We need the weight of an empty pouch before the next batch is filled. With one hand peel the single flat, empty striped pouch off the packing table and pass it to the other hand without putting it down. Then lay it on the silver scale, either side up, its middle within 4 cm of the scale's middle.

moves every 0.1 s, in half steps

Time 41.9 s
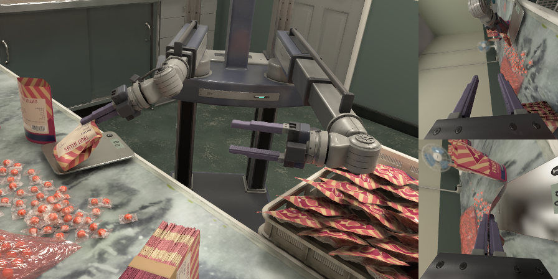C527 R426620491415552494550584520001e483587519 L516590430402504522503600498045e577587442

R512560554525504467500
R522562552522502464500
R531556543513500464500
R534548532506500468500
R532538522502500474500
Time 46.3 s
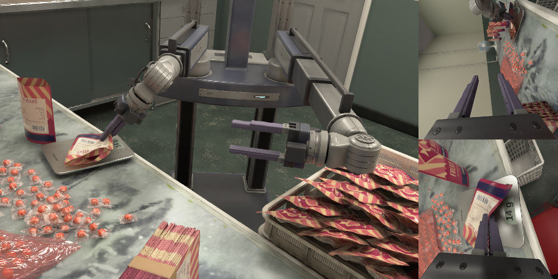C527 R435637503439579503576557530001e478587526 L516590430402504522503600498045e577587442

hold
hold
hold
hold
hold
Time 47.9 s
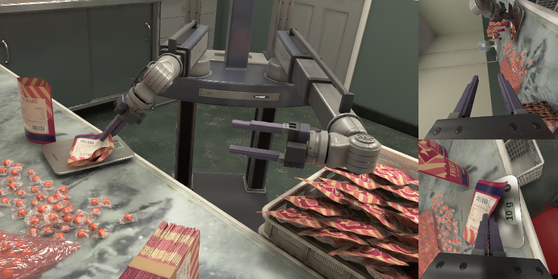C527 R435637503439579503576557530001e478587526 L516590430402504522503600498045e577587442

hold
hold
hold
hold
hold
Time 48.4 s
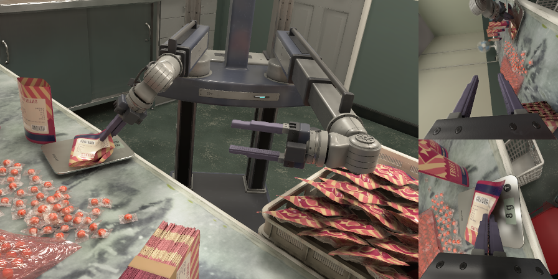C527 R435637503439579503576557530001e478587526 L516590430402504522503600498045e577587442

hold
hold
hold
hold
hold
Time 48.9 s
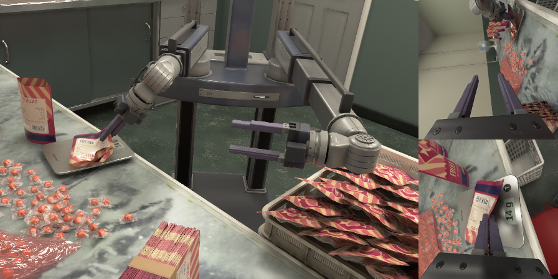C527 R435637503439579503576557530001e478587526 L516590430402504522503600498045e577587442

hold
hold
hold
hold
hold
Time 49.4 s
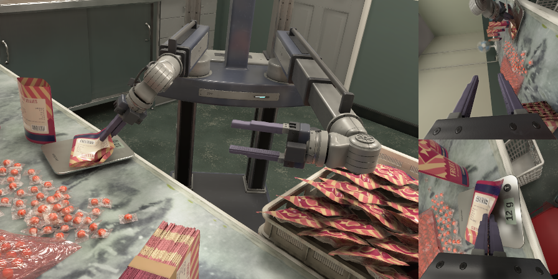C527 R435637503439579503576557530001e478587526 L516590430402504522503600498045e577587442

hold
hold
hold
hold
hold
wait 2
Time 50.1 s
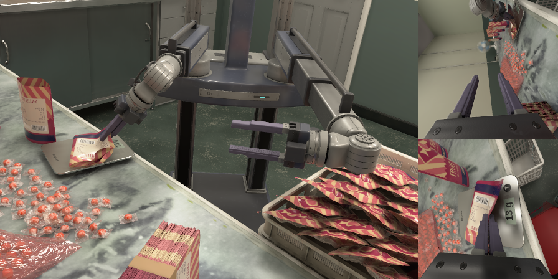C527 R435637503439579503576557530001e478587526 L516590430402504522503600498045e577587442

hold
hold
hold
hold
hold
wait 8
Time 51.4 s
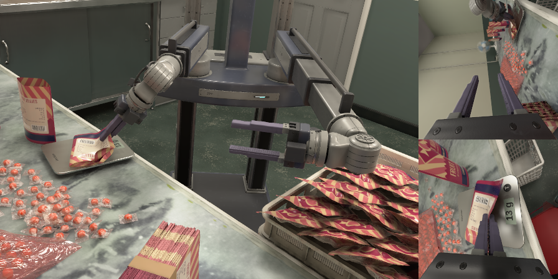C527 R435637503439579503576557530001e478587526 L516590430402504522503600498045e577587442

hold
hold
hold
hold
hold
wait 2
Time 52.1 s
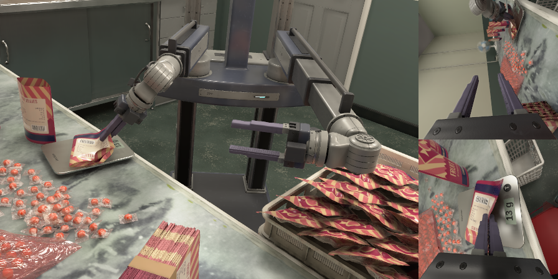C527 R435637503439579503576557530001e478587526 L516590430402504522503600498045e577587442

hold
hold
hold
hold
hold
hold
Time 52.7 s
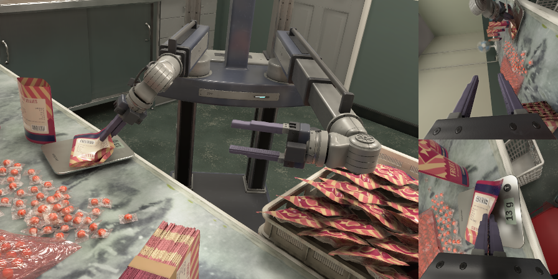C527 R435637503439579503576557530001e478587526 L516590430402504522503600498045e577587442

hold
hold
hold
hold
hold
hold
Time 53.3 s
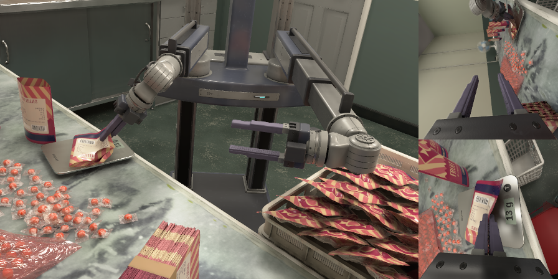C527 R435637503439579503576557530001e478587526 L516590430402504522503600498045e577587442

hold
hold
hold
hold
hold
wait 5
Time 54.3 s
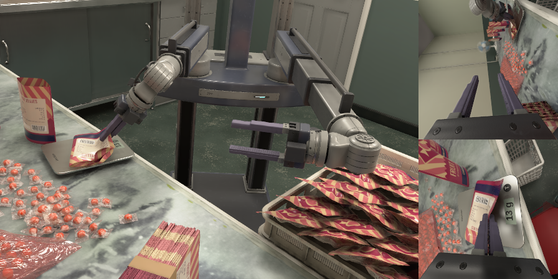C527 R435637503439579503576557530001e478587526 L516590430402504522503600498045e577587442

hold
hold
hold
hold
hold
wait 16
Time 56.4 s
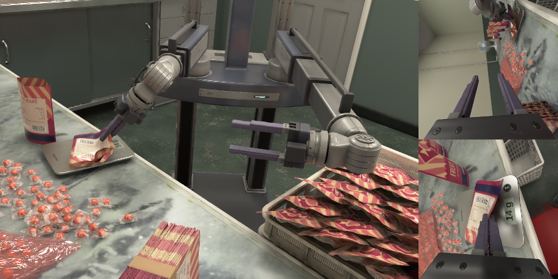C527 R435637503439579503576557530001e478587526 L516590430402504522503600498045e577587442

hold
hold
hold
hold
hold
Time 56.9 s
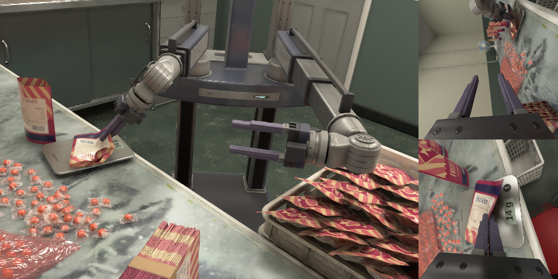C527 R435637503439579503576557530001e478587526 L516590430402504522503600498045e577587442

hold
hold
hold
hold
hold
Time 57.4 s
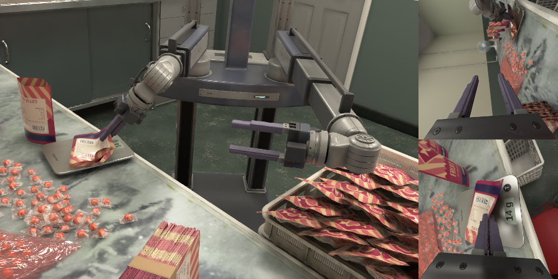C527 R435637503439579503576557530001e478587526 L516590430402504522503600498045e577587442

hold
hold
hold
hold
hold
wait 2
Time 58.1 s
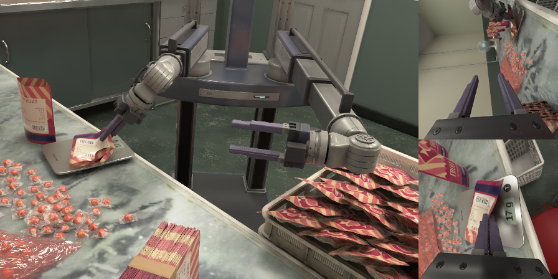C527 R435637503439579503576557530001e478587526 L516590430402504522503600498045e577587442

hold
hold
hold
hold
hold
hold
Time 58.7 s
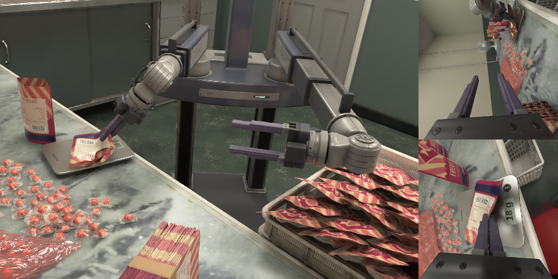C527 R435637503439579503576557530001e478587526 L516590430402504522503600498045e577587442

hold
hold
hold
hold
hold
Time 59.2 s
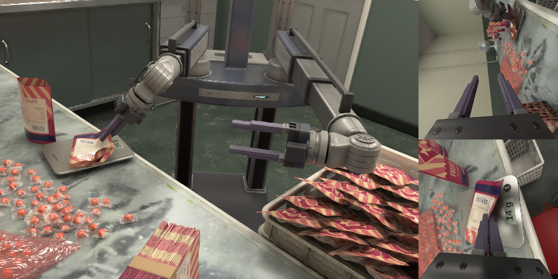C527 R435637503439579503576557530001e478587526 L516590430402504522503600498045e577587442

hold
hold
hold
hold
hold
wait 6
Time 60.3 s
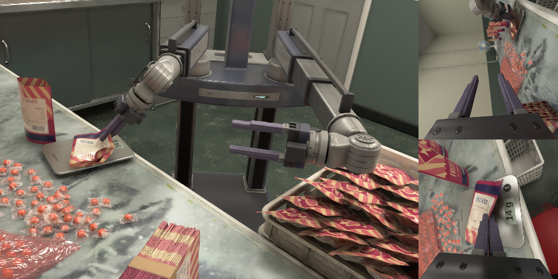C527 R435637503439579503576557530001e478587526 L516590430402504522503600498045e577587442

R486486491497498508500
R473474482494496519500
R462460475490494525500
R460452471489494531500
R459446469488494533500
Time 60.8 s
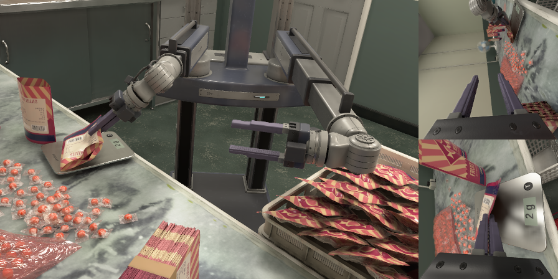C527 R427629498426567496564572528001e478587525 L516590430402504522503600498045e577587442

R464442469488494533500
R471448474490494528500
R479460481493496522500
R491490496500500504500
R504520507505502488500
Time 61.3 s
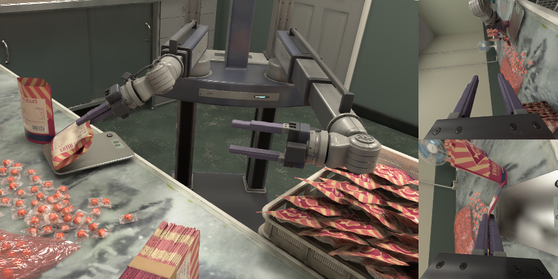C527 R422622493417555491551582526001e479587524 L516590430402504522503600498045e577587442

R514544518508504476500
R520552521510506468500
R525554523512506467500
R527550522512506467500
R525540518510506472500
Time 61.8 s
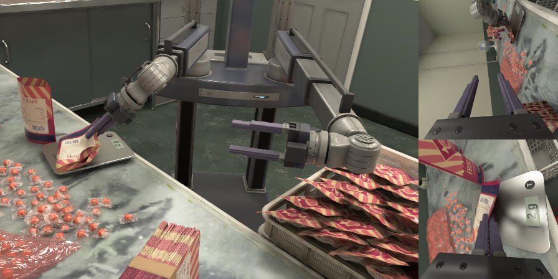C527 R427634498434575500572563530001e475587523 L516590430402504522503600498045e577587442

R521528514507504478500
R511514508
R505504504502500495500
hold
R500498500
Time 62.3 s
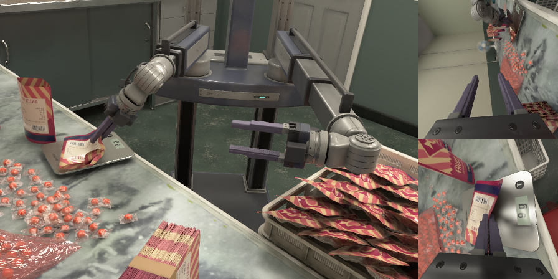C527 R430637499440580503576557531001e473587522 L516590430402504522503600498045e577587442

hold
hold
hold
hold
hold
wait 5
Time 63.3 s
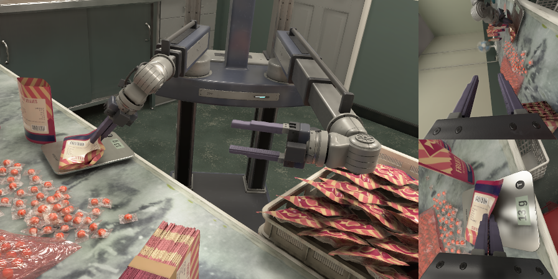C527 R429637499439580503576557531001e473587522 L516590430402504522503600498045e577587442

hold
hold
hold
hold
hold
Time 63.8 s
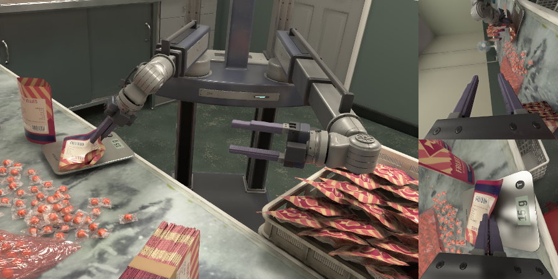C527 R429637499439580503576557531001e473587522 L516590430402504522503600498045e577587442

hold
hold
hold
hold
hold
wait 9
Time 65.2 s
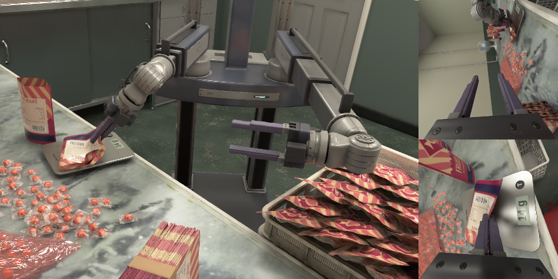C527 R429637499439580503576557531001e473587522 L516590430402504522503600498045e577587442

hold
hold
hold
R501498502500500500528
hold
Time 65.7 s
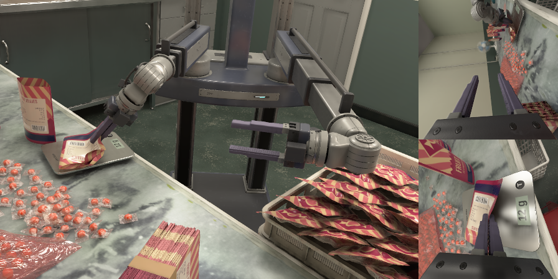C527 R429637499439580503576557530001e473587522 L516590430402504522503600498045e577587442

hold
R500498500
hold
hold
hold
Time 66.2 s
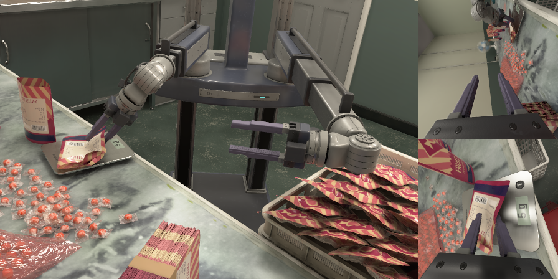C527 R429637499440580503576557531029e473587522 L516590430402504522503600498045e577587442

hold
R507498501
R520498499
R536496500
R548496498499500503500
R548486498500500509500
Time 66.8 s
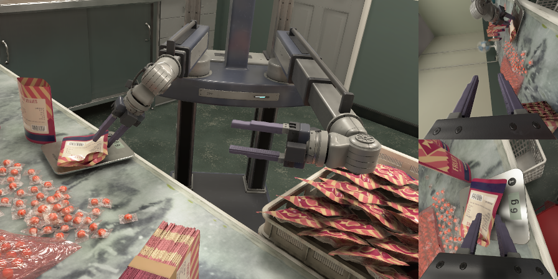C527 R436637499439579503576557530029e478587522 L516590430402504522503600498045e577587442

R536470500501500520500
R521456501501500529500
R507446501501500533500
R502442499502500535500
R503438501502502535500
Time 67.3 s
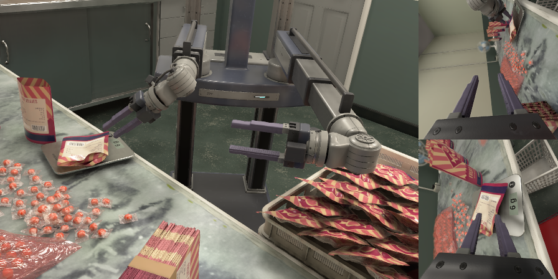C527 R441627499422563504560573531029e490587521 L516590430402504522503600498045e577587442

R505442502502502530500
R507452501501500524500
R507466501502500517500
R504482500500500509500
hold
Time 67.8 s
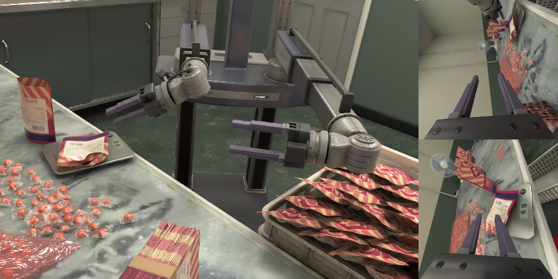C527 R442617499412547505546583532029e496587521 L516590430402504522503600498045e577587442

hold
hold
hold
hold
hold
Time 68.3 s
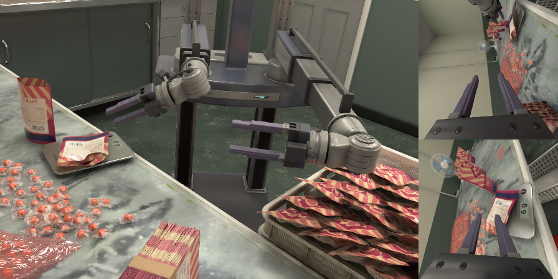C527 R442617499412547505546583532029e496587521 L516590430402504522503600498045e577587442

hold
hold
hold
hold
hold
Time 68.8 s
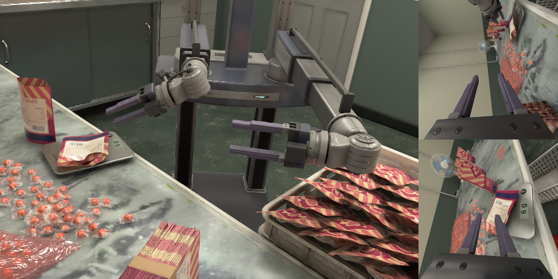C527 R442617499412547505546583532029e496587521 L516590430402504522503600498045e577587442

done
